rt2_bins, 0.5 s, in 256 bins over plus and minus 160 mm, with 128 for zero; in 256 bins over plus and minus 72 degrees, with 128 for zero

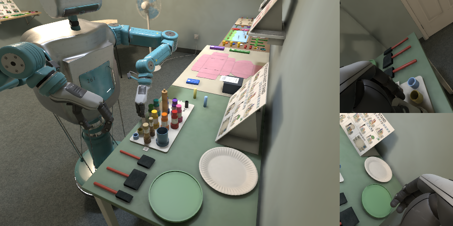R 488 -333 1073, 0 0 -100, 92 39 0, 36, tips 15 21 124, 22 72 125, 4 72 125. L 402 -8 866, 0 0 -100, -39 92 0, 10, tips 15 -33 124, 21 -58 125, 4 -58 126. Base. Camera 854 -592 1419, -37 71 -61, 89 45 -1

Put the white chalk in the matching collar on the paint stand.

0 128 128 128 128 128 128 158 128 128 128 128 128 128 128 128 128 128 126 116 126 126 128 255 128 128 128 128 128 128 128 128 128 128 128 128
